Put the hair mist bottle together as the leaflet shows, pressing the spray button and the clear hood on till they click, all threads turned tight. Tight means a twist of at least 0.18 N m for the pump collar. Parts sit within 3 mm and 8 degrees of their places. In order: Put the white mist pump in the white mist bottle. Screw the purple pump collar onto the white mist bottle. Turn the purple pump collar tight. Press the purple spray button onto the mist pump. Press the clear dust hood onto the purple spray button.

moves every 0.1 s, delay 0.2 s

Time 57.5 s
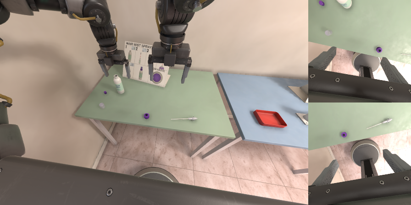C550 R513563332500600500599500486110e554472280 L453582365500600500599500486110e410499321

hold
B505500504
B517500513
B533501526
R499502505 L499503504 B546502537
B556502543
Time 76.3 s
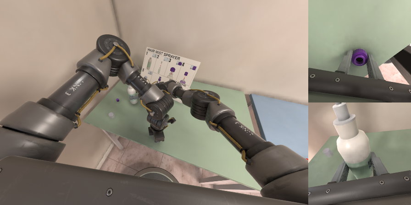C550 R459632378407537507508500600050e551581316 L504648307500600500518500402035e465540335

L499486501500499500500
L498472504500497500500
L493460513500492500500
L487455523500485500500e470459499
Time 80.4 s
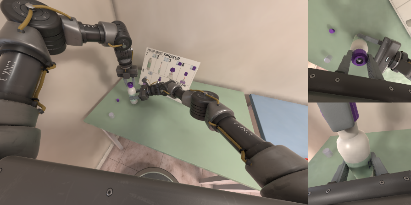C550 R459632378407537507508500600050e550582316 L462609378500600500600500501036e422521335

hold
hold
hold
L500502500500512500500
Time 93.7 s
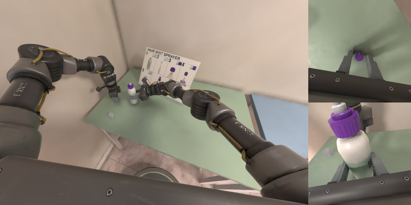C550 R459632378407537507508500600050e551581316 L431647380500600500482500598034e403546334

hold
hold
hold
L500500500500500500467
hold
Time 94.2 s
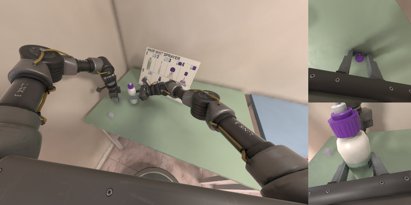C550 R459632378407537507508500600050e551581316 L431648380500600500482500598034e403547334

hold
hold
hold
hold
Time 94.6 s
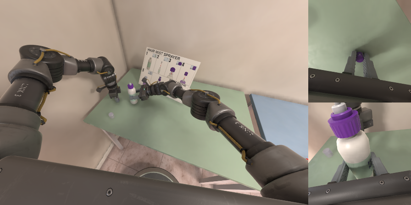C550 R459632378407537507508500600050e551581316 L431648380500600500482500598018e403547334

L501493500
L501481500500501500500
L504465500500502500500
L508453499500505500500
L514447499500508500500
L518445498499510500500
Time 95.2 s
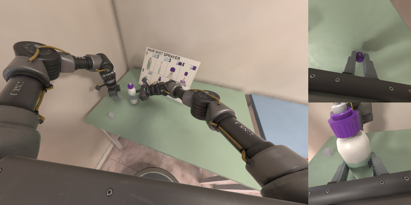C550 R459632378407537507508500600050e551581316 L431642380500600500483500599018e402543334

L520446498499511500500
L521447498499512500500
L523448498500513500500
L528450498500514500500
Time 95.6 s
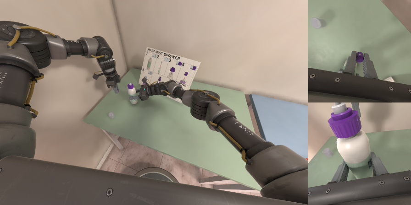C550 R459632378407537507508500600050e551581316 L437621379500600500495500600018e404530332

L534455498500515500500
L541462497499517500500
L541472497499517500500
L537482498500515500500
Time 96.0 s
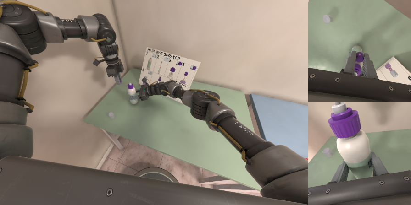C550 R459632378407537507508500600050e551581316 L448602379500600501513499599018e411517331

L525491499500510500500e522490500
L512497499500505500500
hold
hold
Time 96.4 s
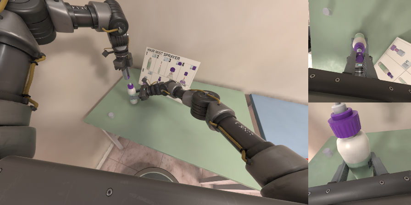C550 R459632378407537507508500600050e551581316 L461594378500600500532500595018e422512331

hold
L500507500
L500514499
L500518499
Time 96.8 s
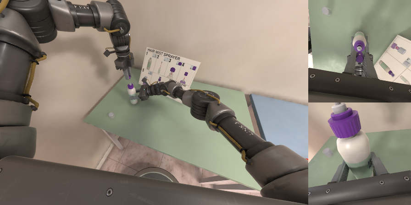C550 R459632378408537507508500600050e551581316 L462594378500600500534500594018e423511331

L500516500
L500512500
L500509500
L500506500
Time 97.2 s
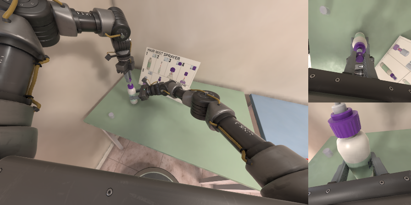C550 R459632378408537507508500600050e551581316 L462599377500600500534500594018e423514332

L500505500
L500504500
L500503500
hold
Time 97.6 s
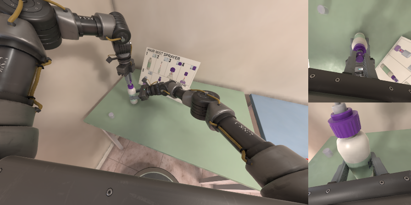C550 R459632378407537507508500600050e551581316 L462602377500600500534500594018e422516333

hold
hold
L500504499
L500507499
L500508500
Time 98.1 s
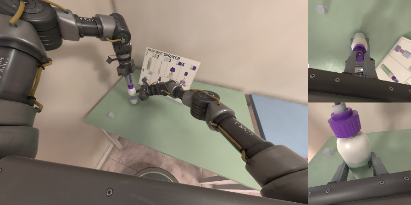C550 R459632378407537507508500600050e551581316 L462603378500600500534500594018e422517333

L500507500
L500507500
hold
L500505501
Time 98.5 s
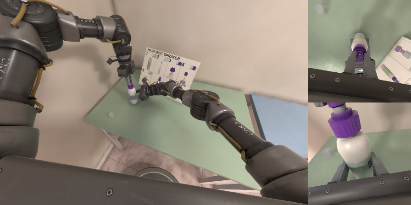C550 R459632378408537507508500600050e551581316 L462604378500600500533500594018e422517334

L500502500
L500499500
L500498500
L500497500
hold
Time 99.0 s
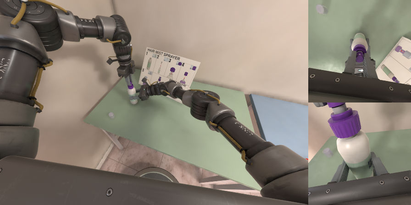C550 R459632378407537507508500600050e551581316 L462604377500600500534500594018e422517333

hold
hold
hold
L500500500500500500515
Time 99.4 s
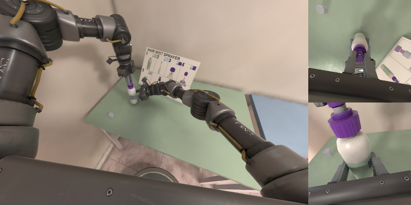C550 R459631378407537507508500600050e551581316 L462604377500600500534500594018e422517333

hold
L500501500
hold
hold
hold
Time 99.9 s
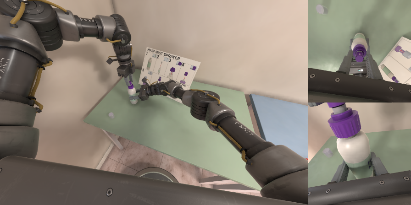C550 R459632378407537507508500600050e551581316 L462604377500600500534500594033e422517333

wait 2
L498487497500501500500
L494477493500503500511
L482481481500508500500
L469498468500514500520
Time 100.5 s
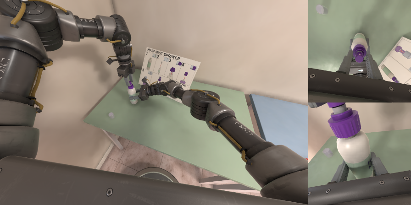C550 R459632378407537507508500600050e551581316 L462603377500600500534500594033e422517333

L460512461500517500500
L459519460500518500504
L463527463499517500500
L468533466499515500500
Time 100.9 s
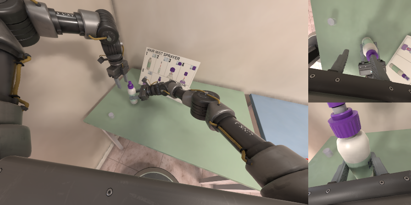C550 R459632378407537507508500600050e551581316 L452600367500600501548499588053e408513328

L471541470499513500500
L474545474500512500500e474524494
L476549476500511500500e478529496
L479549479500509500500e478536497
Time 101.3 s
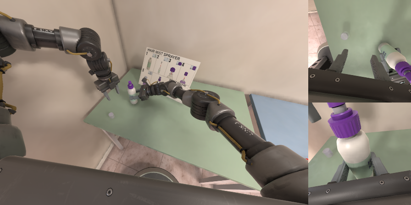C550 R459632378407537507508500600050e551581316 L439612354500600500565500576057e392519323

L483542482500507500500e481536497
L487532487500506500500
L493517493
hold
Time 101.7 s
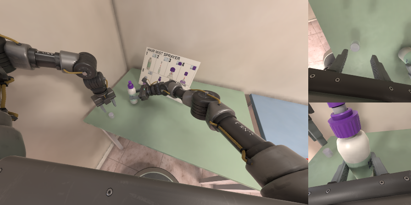C550 R459632378407537507508500600050e551581316 L431630346500600500574500567057e383531322

hold
hold
L501510499500500500495
L501521499500500500489
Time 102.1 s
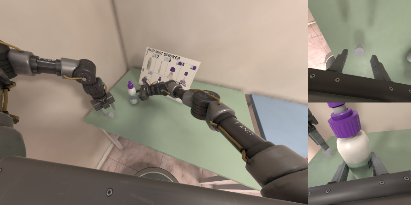C550 R459631378407537507508500600050e551581316 L429635344500600500576500565057e381534321

L501527499
L500523501
L500517500
L500511500
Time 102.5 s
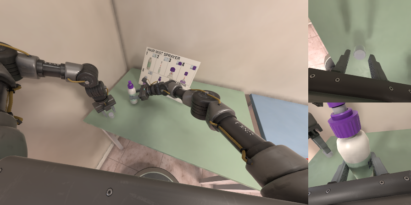C550 R459631378407537507508500600050e551581316 L429641344500600500576500565046e383538323

L500507500
L500504500
hold
hold
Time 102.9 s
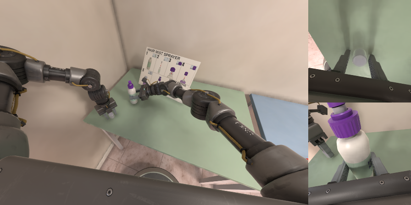C550 R459631378407537507508500600050e551581316 L429646344500600500576500565046e383542324

hold
L500499500500500500460
L500499500500500500460
L500500500500500500460
hold
L501500500500500500469
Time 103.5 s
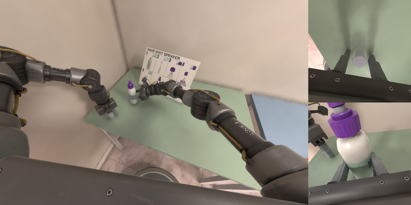C550 R459631378407537507508500600050e551581316 L429646344500600500576500565037e383542324

hold
L501493500
L500481500
L503466503500498500500
L508455508499495500500
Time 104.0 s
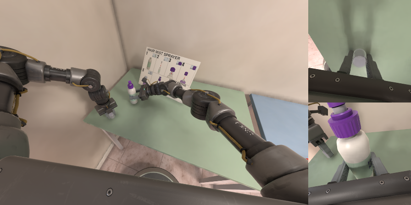C550 R459631378407537507508500600050e551581316 L429646344500600500576500565031e383542324

L513449513499493500500e510466500
L516448518500491500500
L518448520500490501500
L519450520500489500500
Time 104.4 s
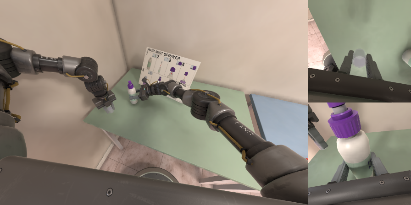C550 R459631378407537507508500600050e551581316 L432631347500600500573500569031e384532323

L521450522500489500500
L522452523500488500500
L525456526500487500500e535468505
L528461530500487500500e542468506
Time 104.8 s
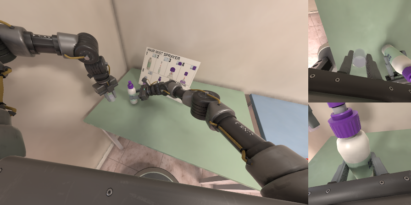C550 R459632378407537507508500600050e551581316 L439611354500600500562500578031e390521323

L532469535500486500500e548476509
L535476538500486500500
L533485536500487500500
L527491530501490500500
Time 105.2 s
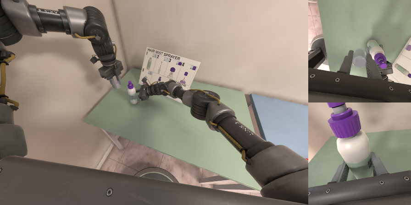C550 R459632378407537507508500600050e551581316 L449595366500600500548500588031e405510326

L518496519501493500500
L509498509
hold
hold
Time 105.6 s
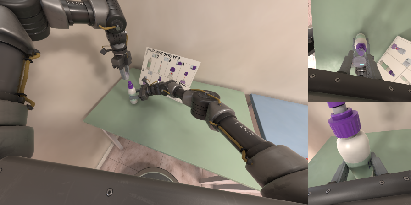C550 R459631378407537507508500600050e551581316 L460591377500600500534500594031e421509330

hold
L502508499
L505516498
L504522498
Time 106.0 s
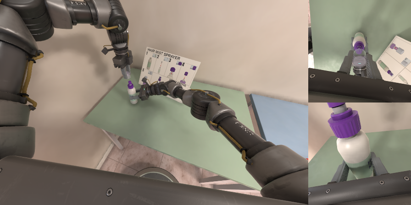C550 R459631378407537507508500600050e551581316 L461591378500600500534500594031e423509330

L502521499
L500520500
L500517500
L500513500
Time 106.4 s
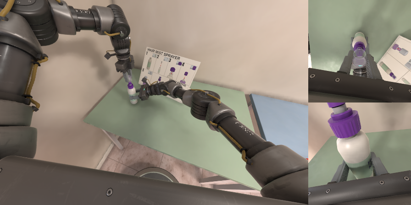C550 R459631378407537507508500600050e551581316 L462598377500600500534500594031e422513332

L500509500
L500506500
L500504500
L500503500
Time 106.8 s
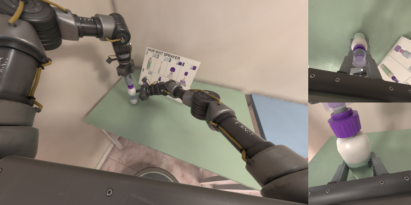C550 R459631378407537507508500600050e551581316 L462603378500600500534500594031e422517333

hold
hold
L500500500
hold
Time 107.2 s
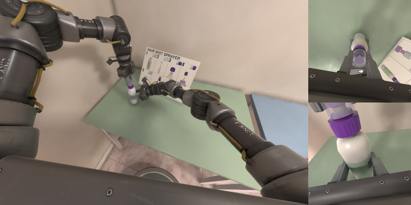C550 R459631378407537507508500600050e551581316 L462605378500600500534500594031e422518333

hold
L500503500
L500507500
L500509500
L500512500
L500512500
hold
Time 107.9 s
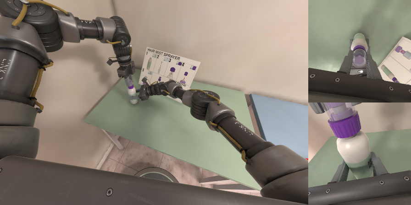C550 R459632378407537507508500600050e551581316 L462605378500600500534499594031e422518334

L500507500
L500503501
L500500501
L500498500
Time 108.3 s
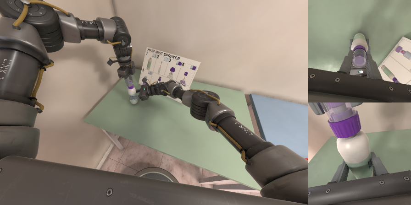C550 R459632378407537508508500600050e551581316 L462605378500600500534500594031e422518334

L500497500500500500500
hold
hold
hold
